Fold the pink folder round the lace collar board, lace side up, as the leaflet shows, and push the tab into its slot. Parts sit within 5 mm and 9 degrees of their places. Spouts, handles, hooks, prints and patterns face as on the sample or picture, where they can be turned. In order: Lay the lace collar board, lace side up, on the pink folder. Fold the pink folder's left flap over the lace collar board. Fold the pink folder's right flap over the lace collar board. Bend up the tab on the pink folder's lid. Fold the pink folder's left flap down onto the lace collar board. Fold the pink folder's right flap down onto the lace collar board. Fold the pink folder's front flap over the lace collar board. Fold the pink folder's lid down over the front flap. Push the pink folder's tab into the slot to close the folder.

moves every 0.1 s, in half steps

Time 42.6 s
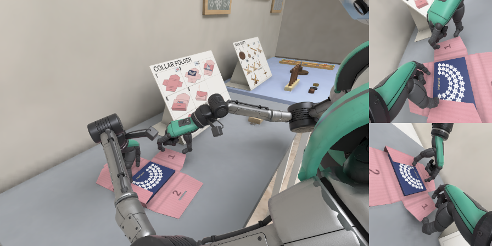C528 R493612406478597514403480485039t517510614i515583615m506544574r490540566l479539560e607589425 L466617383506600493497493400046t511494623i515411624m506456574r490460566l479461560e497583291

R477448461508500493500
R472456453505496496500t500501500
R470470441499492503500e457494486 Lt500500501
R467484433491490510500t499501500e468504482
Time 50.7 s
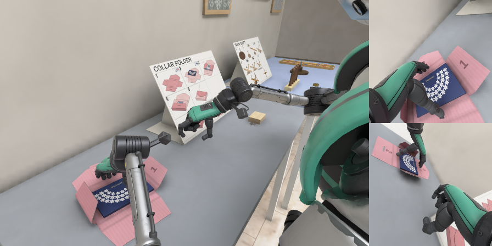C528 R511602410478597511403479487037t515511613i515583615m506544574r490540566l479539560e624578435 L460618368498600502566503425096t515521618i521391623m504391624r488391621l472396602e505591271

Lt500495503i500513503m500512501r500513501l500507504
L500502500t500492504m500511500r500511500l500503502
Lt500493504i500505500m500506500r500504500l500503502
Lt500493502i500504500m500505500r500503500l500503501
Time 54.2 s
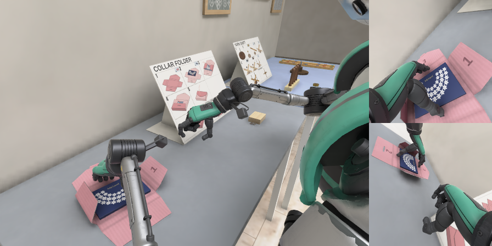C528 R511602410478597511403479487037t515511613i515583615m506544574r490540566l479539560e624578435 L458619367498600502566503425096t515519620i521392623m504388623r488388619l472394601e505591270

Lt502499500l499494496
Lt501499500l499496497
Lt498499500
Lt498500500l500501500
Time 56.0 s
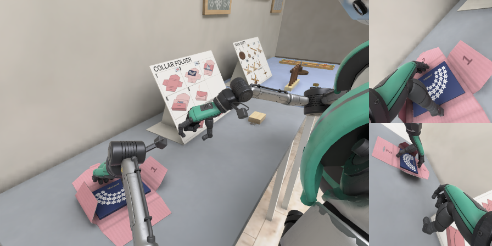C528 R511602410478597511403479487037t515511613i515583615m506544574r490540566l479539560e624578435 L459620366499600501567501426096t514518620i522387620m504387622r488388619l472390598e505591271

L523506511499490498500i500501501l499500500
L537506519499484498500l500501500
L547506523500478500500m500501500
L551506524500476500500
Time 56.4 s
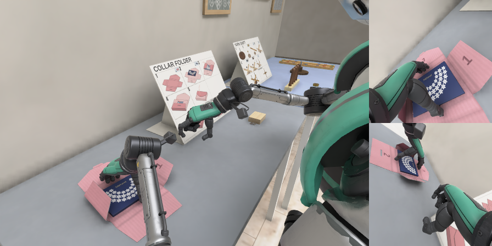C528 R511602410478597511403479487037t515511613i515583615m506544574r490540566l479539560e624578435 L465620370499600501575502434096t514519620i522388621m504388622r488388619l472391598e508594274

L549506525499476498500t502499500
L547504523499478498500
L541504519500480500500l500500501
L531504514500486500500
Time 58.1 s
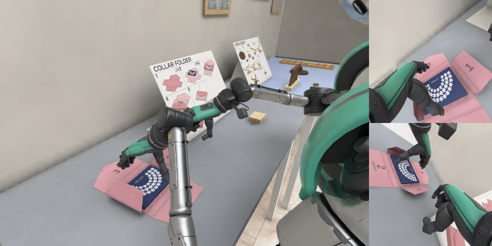C528 R511602410478597511403479487037t515511613i515583615m506544574r490540566l479539560e624578435 L477609375499600501586501450096t516518620i521389621m504389623r488388619l472391599e509596286

Lt500497502i496504502m500545490r500538499l501521508
Lt499495502i495505502m501560468r501567475l505554500
Lt500495502m502548455r502560449l507567472
Lm502523463l505545455
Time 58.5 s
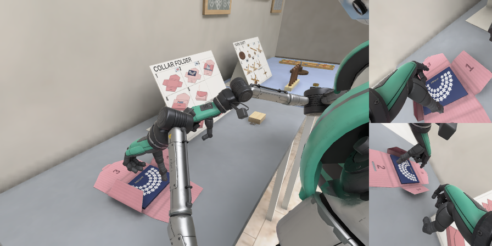C528 R511602410478597511403479487037t515511613i515583615m506544574r490540566l479539560e624578435 L477609375499600501586501450074t515513623i516394623m505453586r489459583l478456588e509596286

Lt500499501m501507482r500505474l502516463
Lm501502494r501501494l500501482
Lr501500498
Lr501500498l500499497
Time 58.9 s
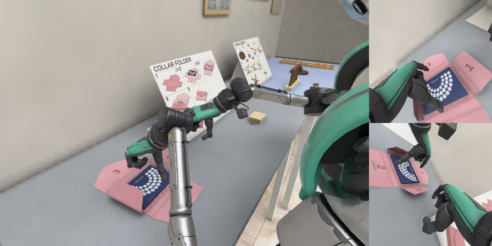C528 R511602410478597511403479487037t515511613i515583615m506544574r490540566l479539560e624578435 L477609375499600501586501450072t515512623i516394623m506457575r490460569l478461560e509596285

Lr500499497
Lr500500498
Lr500500498l501500500
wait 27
L497496497500504500500t499494501i499512502
L491490493503508503500t499488501i499517500
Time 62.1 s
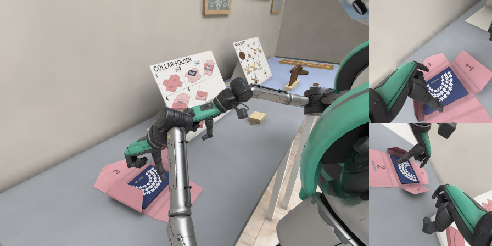C528 R511602410478597511403479487037t515511613i515583615m506544574r490540566l479539560e624578435 L476608375499600501585502448066t515510623i515401625m506457575r490460566l479461560e509596285

L484482486505512507500t500485501i500517495
R499500498 L478478480507518508500i500512490
R491500488499502496500 L470474475507522508500i500505492
R482502473497506491500 L467474474508526510500t500499497i500502495
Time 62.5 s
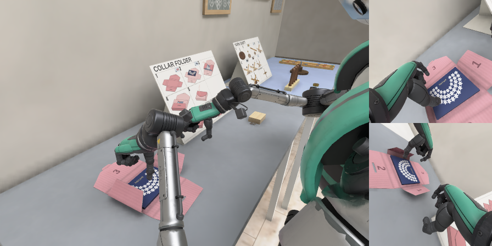C528 R510602409480597511403481488037t515511613i515583615m506544574r490540566l479539560e622579434 L471603371493600506577509437044t515496624i515417615m506457575r490460566l479461560e507594278

R467506450493512486500 L464476472510528511500t500497494
R453508430491516480500 L461482474510528511500t500496492
R447508417489518476500 L457490475510526509500t500496493
R446512415489518476500 L455496476512526509500t500496496i500502500
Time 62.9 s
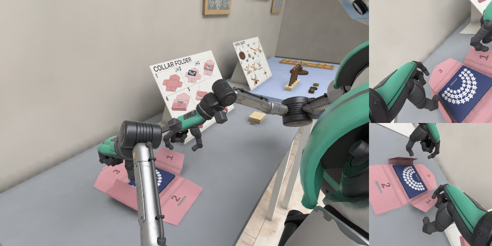C528 R500604393496600505400496501037t515511613i515583615m506544574r490540566l479539560e602584428 L462600366488598516562520424039t515491617i515417614m506457575r490460566l479461560e506590266

R453526428490516478500 L455502476513526508500t500495501i500506499m500500498r500500499l500500499
R465540445492512484500 L456508478513526508500t500499497i499500500m500500499r500501500l500501500
R480548467495506491500 L459522481512526509500i500498500l500500501
R491550486 L465534485512524509500l500500501
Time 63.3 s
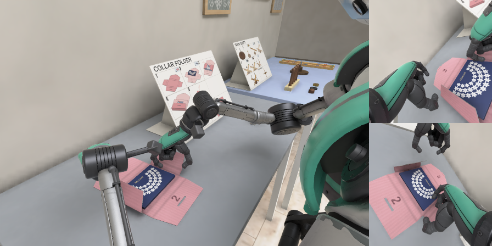C528 R494613383507600500401507508037t515511613i515583615m506544574r490540566l479539560e588587418 L453604362486595527544531416037t515489614i515418614m507457574r490460566l479461560e506586256

R499536498500502500500 L476546492511520507500
R500520500 L484552497510514505500r500499500
R500512500500500500500 L494544500505508502500
R500510500 L499530503503504501500
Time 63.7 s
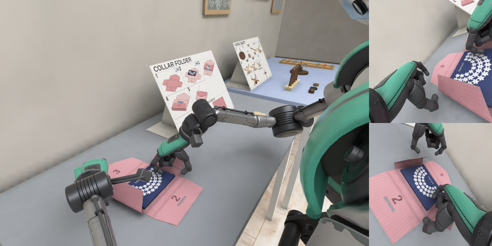C528 R494617382507600500401507508037t515511613i515583615m506544574r490540566l479539560e589589417 L450613361486593534536537414037t515489613i515417614m507457574r490460566l479461560e508587254

R502506499 L506520511
R502508499 L511514517
L511508517
L507502514
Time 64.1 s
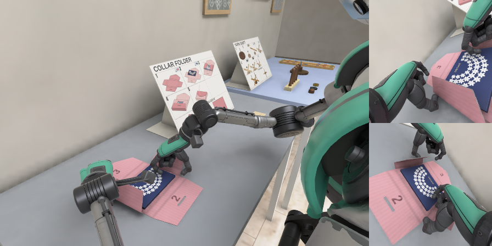C528 R494617382506600500401506508037t515511613i515583614m506544574r490540566l479539560e589589417 L452616364486593534535537414037t515489613i515417614m507457574r490460566l479461560e509589256

L508496510498506501500
L512492509499514503500
L514494510499516503500
L516496514499516503500
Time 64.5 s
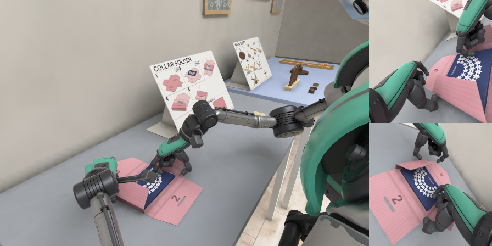C528 R494617382506600500401506508037t515511613i515582614m506544574r490540566l479539560e590589417 L454615367488593535527537411038t515489613i515417614m507457574r490460566l479461560e507588257

L516500515496518501500
L518502515496518501500
Ri501501501 L510494505499514503500
L505486496499512503500
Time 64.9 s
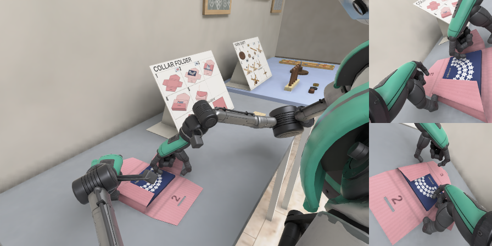C528 R494617382506600500401506508037t515511613i515582614m506544574r490540566l479539560e590589417 L457614368490593534515535408038t515490613i515417614m507457574r490460566l479461560e506587258

L510484505499516503500t501499500
L523490522499520503500
L534500536497524503500
L536506540497524503500
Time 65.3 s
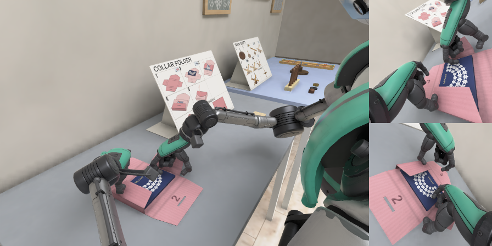C528 R494617383506600500401506508037t515511613i515583614m506544574r490540566l479539560e590589417 L463613374493594534500534406037t515489613i515417614m507457574r490460566l479461560e503586261

L525504527499516503500
Ri500501502
R502506499
Lt500501500
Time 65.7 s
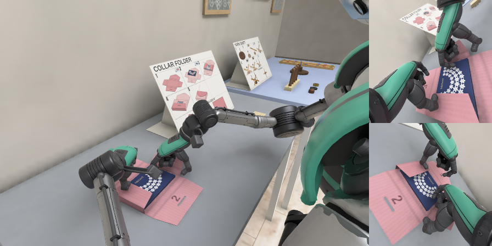C528 R494617382506600500401506508037t515511613i515582615m506544574r490540566l479539560e590589417 L465613376494594534495534406037t515489613i515417614m507457574r490460566l479461560e503587264

hold
Ri500502501
hold
hold
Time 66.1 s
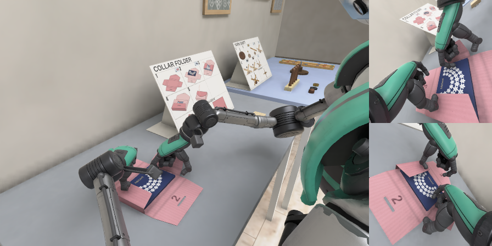C528 R494617382506600500401506508037t516511613i515583615m506544574r490540566l479539560e590589417 L465613376494594534495534406038t515489613i515417614m507457574r490460566l479461560e503587264

hold
hold
L498502501
hold
Ri500502500
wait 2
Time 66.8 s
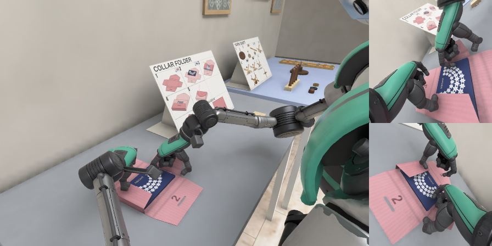C528 R494617382506600500401506508037t516511613i515583614m506544574r490540566l479539560e590589417 L465613376494594534495534406038t515490613i515417614m507457574r490460566l479461560e503587264

L498498513488500496500t500504506i500495508
L500498523478502491500t502506510i500494510
L496504523469502490500t501505508
L493514517465502491500t499502504
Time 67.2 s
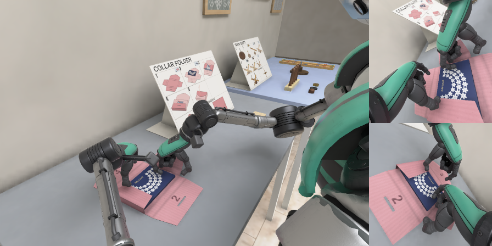C528 R494617382506600500401506508037t516511613i515583614m506544574r490540566l479539560e590589417 L465614379499598520495520402046t517495622i515411624m507457574r490460566l479461560e499584272

Ri500502502 L496516512464502490500
L497518510467502491500
L498516505475502494500
L499514503483502495500t499501500
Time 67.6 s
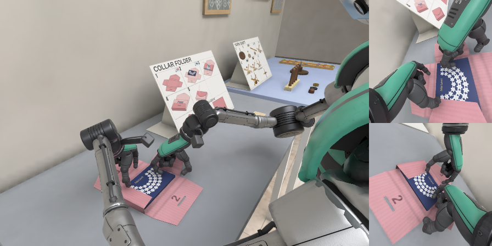C528 R494617382506600500401506508037t516511613i515583615m506544574r490540566l479539560e590589417 L464617380506600497494497400046t516495623i515411624m507457574r490460566l479461560e494580284

L498512501t498501501
R500506500 L498512501
R501498502
R502490506500498500500 Lt498500500
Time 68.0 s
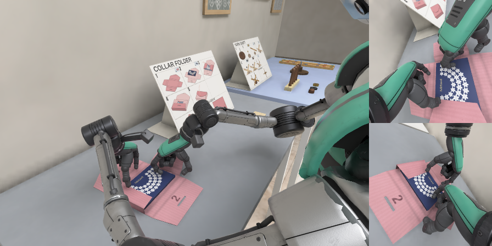C528 R494617382506600500401506508038t516511613i515584615m506544574r490540566l479539560e590589417 L464617380507600493494493400047t515496623i515411624m507457574r490460566l479461560e494579287

R505478515503494508500
R511470524505492513500i500498499
R517470534506490517500 Lt497499499
R518476543507488521500e556486537
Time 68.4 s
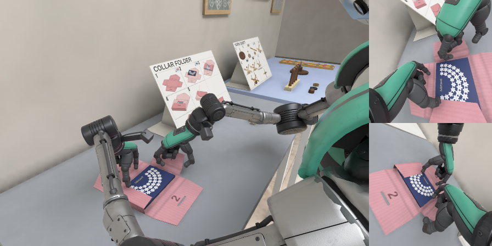C528 R496612387497600503400497503037t516511613i515583615m506544574r490540566l479539560e595588422 L464617380507599493494493400047t516496623i515411624m507457574r490460566l479461560e494579287

R513484548509486524500e562486537 Lt496499499
R506492551509484524500t499499500
R493504545505486519500
R482512538504490516500 Lt497499500
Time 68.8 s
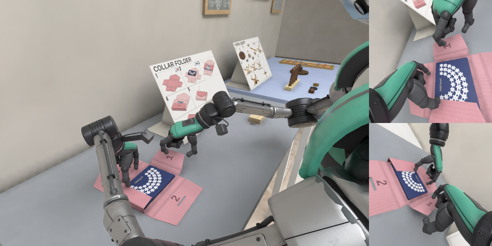C528 R497610398480598507402481492038t515511613i515583615m506544574r490540566l479539560e607586428 L464617380507599493494493400047t514496622i515411624m507457574r490460566l479461560e494579286

R480514526503494509500
R483512512502498506500 Lt498499500
R489506504 Lt498498500
R494504502500500500500
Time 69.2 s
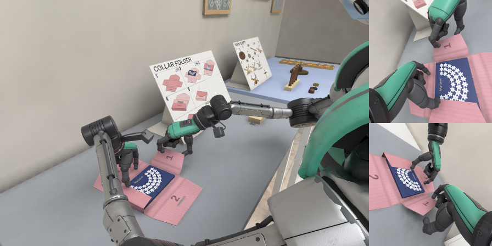C528 R493612401475596508404476489038t515511613i515583615m506544574r490540566l479539560e608586428 L464617380507599493494493400047t515496622i515411624m507457574r490460566l479461560e494579286

L499510498t498497500
hold
hold
R493502488503498497500
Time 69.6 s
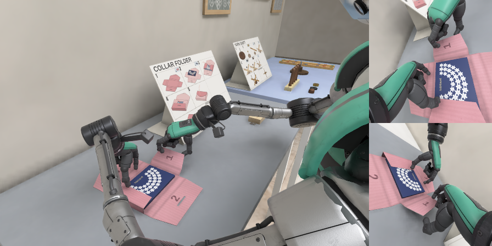C528 R493612401475596508404476488038t515511613i515583615m506544574r490540566l479539560e608586428 L464617380507599492494493400046t515495623i515411624m507457574r490460566l479461560e494579286

R486502478507496491500 L499512498
R481488471512494485500 Lt498497500
R480474467516494479500
R476470458520494478500
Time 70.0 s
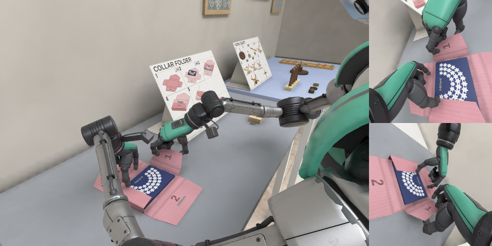C528 R490609395486598517402489483038t515510613i515583615m506544574r490540566l479539560e598584426 L464617380507599492494493400045t515494623i515411624m507457574r490460566l479461560e494579286

R472476451522494477500 Lt498498500
R469490445522494477500 Lt498499500
R469500445520496478500
R477496461517496483500
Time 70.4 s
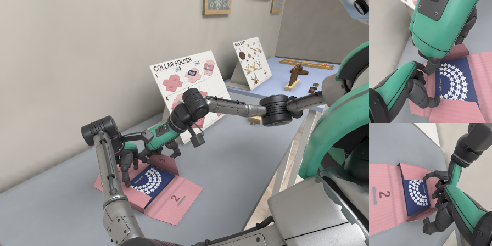C528 R485607384501595532403508479038t515510613i515583615m506544574r490540566l479539560e579580419 L464617380507599492494493400045t515494623i515411624m507457574r490460566l479461560e494579286

R487488481515498488500 Lt498500500
R494490496
R498496501501500497500
R503502509 Lt498500500
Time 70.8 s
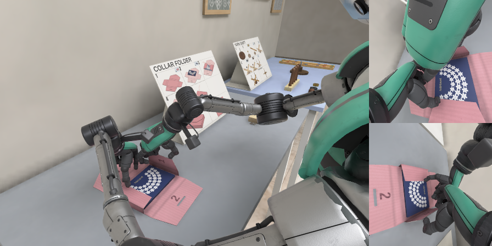C528 R484605383504593537403513478038t515510613i515583615m506544574r490540566l479539560e574577416 L464617380507599492494493400046t515495623i515411624m507457574r490460566l479461560e494579286

R509508518 Lt498500500
R510516522 Lt498501500
R510520522
R508518516
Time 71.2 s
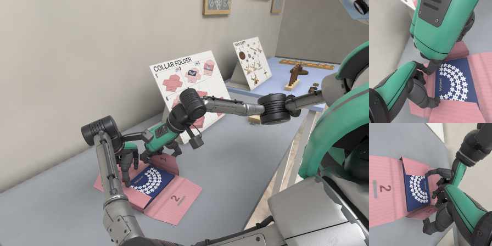C528 R486608387504593536403513479038t515510613i515583615m506544574r490540566l479539560e577578419 L464617380507599493494493400046t514495623i515411624m507457574r490460566l479461560e494579286

R504516511
hold
R499504503
hold
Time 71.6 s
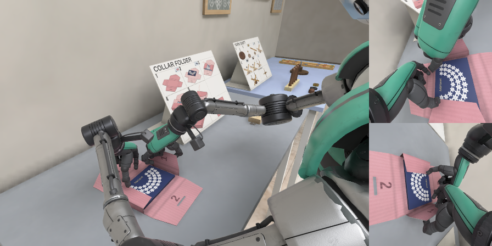C528 R487609388504593536403513478038t515510613i515583615m506544574r490540566l479539560e579579419 L464617380507600493494493400046t514495623i515411624m507457574r490460566l479461560e494579286

hold
hold
R494490494501500496500
R487480488502502493500 Lt499501501
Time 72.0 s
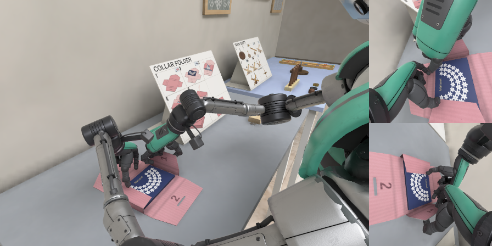C528 R486608388506593537403515479038t515510613i515583615m506544574r490540566l479539560e578579419 L464617380507599492494493400046t514495623i515411624m507457574r490460566l479461560e494579286

R485478482
R486484479 Lt499501500
R489490483
R491496488
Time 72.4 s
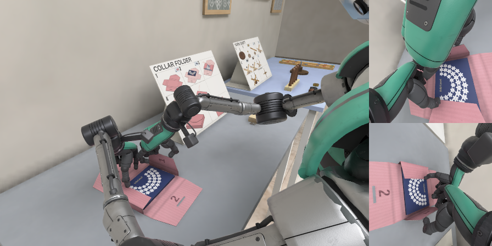C528 R484605384507593537403516479038t515510613i515583615m506544574r490540566l479539560e573577416 L464617380507600493494493400048t514496623i515411624m507457574r490460566l479461560e494579286

L499512498
hold
hold
Lt499499501
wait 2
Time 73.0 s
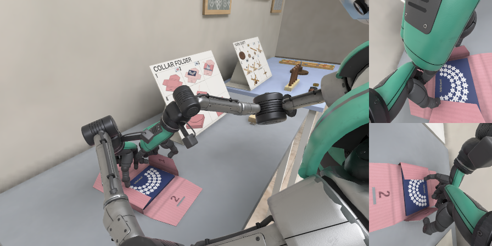C528 R484605384507593537403516479038t515510613i515583615m506544574r490540566l479539560e572577415 L464617380507600493494493400048t514497624i515411624m507457574r490460566l479461560e494579287

R500504500
R501508504 Lt499498500
R504512511
R509516518t501500500
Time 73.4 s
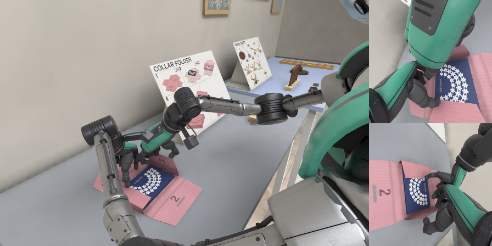C528 R485607385507593537403516479038t514510613i515583615m506544574r490540566l479539560e574577416 L464617380507600493494493400048t514496624i515411624m507457574r490460566l479461560e494579287

R510518522
R509518518e516500514
R504512511
hold
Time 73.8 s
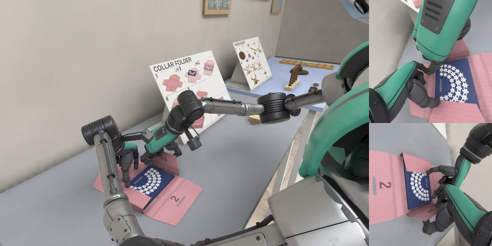C528 R486610388507593537403516479038t515510613i515583615m506544574r490540566l479539560e577578419 L464617380507600492494493400048t514497624i515411624m507457574r490460566l479461560e494579286

R498502501 Lt500497500
hold
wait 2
R494490494496498506500t500496506i500505508 Lt499497500
R488478490494496513500t502494510i500503509
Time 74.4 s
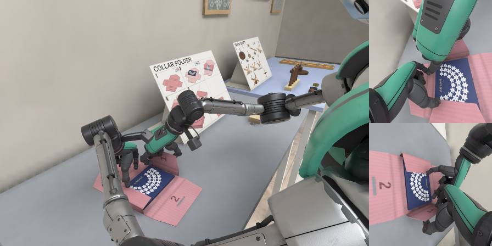C528 R486609388506593536403514479040t515509615i515585617m506544574r490540566l479539560e577578419 L464617380507599492494493400047t514496623i515411624m507457574r490460566l479461560e494579286

R490472489493494515500t501495508i500504507
R494470489490494514500t499498504
R494474489t499500501
R492480490497500503500i500501500
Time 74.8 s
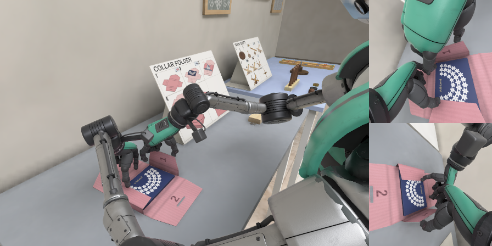C528 R484603385496595531403504475047t515504623i515589624m506544574r490540566l479539560e579578420 L464617380507599492494493400047t514496623i515411624m507457574r490460566l479461560e494579286

R493488492
R496494495
Lt500497500
R497502499 Lt500496500
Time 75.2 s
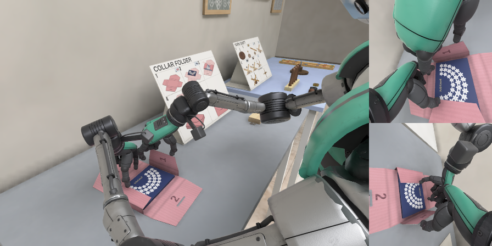C528 R483601384495595531403503475047t515504623i515589624m506544574r490540566l479539560e578578419 L464617380507599492494493400047t514496623i515411624m507457574r490460566l479461560e494579286

hold
Rt497500500
Lt500495501
Rt498501500
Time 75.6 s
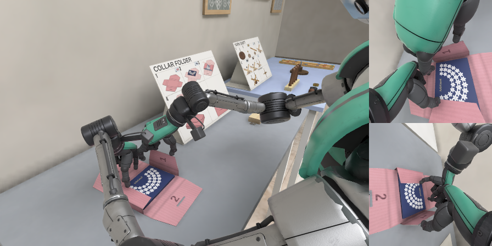C528 R483601384495595531403503475048t513504623i515589624m506544574r490540566l479539560e578578419 L464617380507599492494493400047t514495623i515411624m507457574r490460566l479461560e494579286

Rt502500500
R498500501 Lt500494500
Rt501500500
R499504503
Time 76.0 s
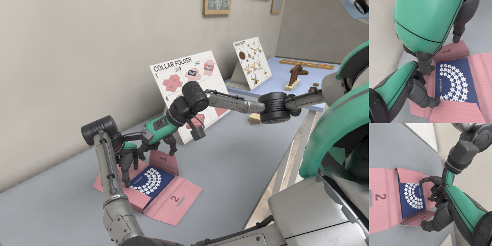C528 R483601384495595531403503475047t514504623i515589624m506544574r490540566l479539560e577578419 L464617380506599492494493400047t514495624i515411624m507457574r490460566l479461560e494579286

R499508503
R500514506 Lt500494500
R503520508
R504526511 Lt500494500
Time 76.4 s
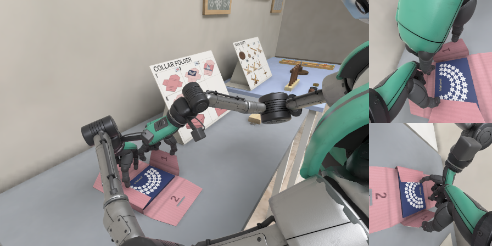C528 R484602385495595531403503475048t510503623i515589624m506544574r490540566l479539560e578578419 L464617380506600492494493400046t514495623i515411624m507457574r490460566l479461560e494579286

R505530513t504502500 Lt501493500
R502522510t505501500
Rt504501500
Lt500493500
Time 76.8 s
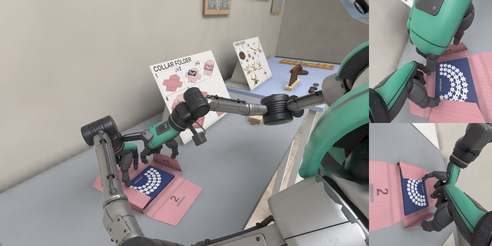C528 R484606386495595531403503475047t513505623i515589624m506544574r490540566l479539560e580579420 L464617380506599492494493400044t515493623i515411624m507457574r490460566l479461560e494579286

hold
Rt501500500
Rt499500500
hold
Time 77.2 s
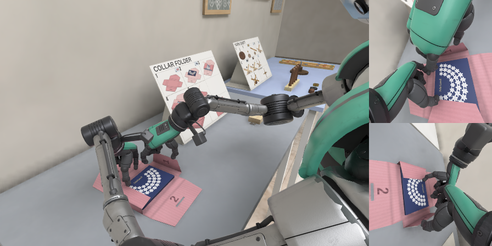C528 R484606386495595531403503475047t513505623i515589624m506544574r490540566l479539560e580579420 L464617380507600493494493400041t514490623i515411624m507457574r490460566l479461560e494579286

Rt498500500
Rt498500500
hold
hold
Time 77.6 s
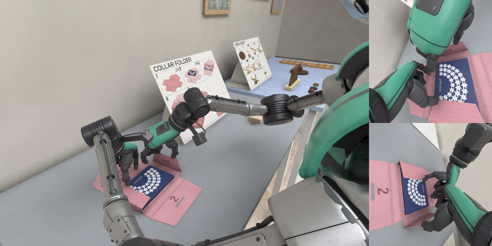C528 R484606386495595531403503475047t511505623i515589624m506544574r490540566l479539560e581580420 L464617380507600493494493400041t514490623i515411624m507457574r490460566l479461560e494579286

hold
Lt500499501
R497500497499498504500t500501500
R495494485495492515500
